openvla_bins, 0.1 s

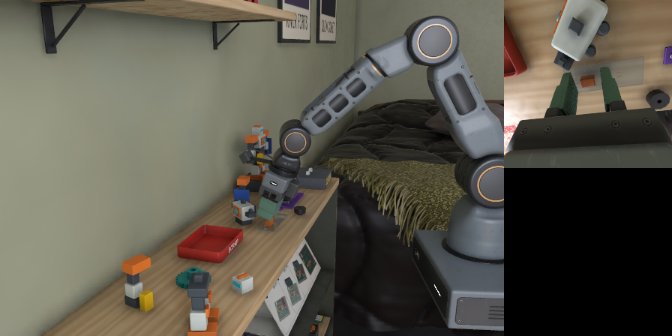R 39 99 1099, -30 89 35, 36 -24 90, 35. Camera 414, -2 -97 -25

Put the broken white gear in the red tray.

129 113 127 128 131 129 94
